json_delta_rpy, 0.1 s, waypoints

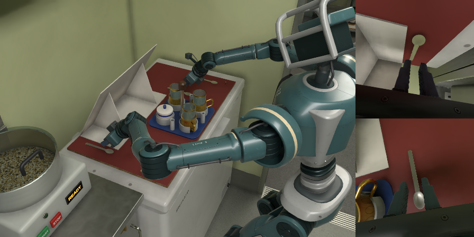R 687 -91 56, 56 17 -81, 27 -96 -1, 26. L 614 412 69, 66 25 -71, -35 94 1, 16. Base. Camera -311 915 1007, 56 -54 -63, -70 -72 -1

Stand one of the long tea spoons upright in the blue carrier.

{"right": {"position": {"x": 7.0, "y": 4.3, "z": -32.0}, "rotation": {"roll": 0.1, "pitch": 0.0, "yaw": -0.6}}, "left": {"position": {"x": -0.1, "y": -0.6, "z": 0.4}}, "base": {"forward": -0.3, "left": 0.2, "turn_left": 0.0}}
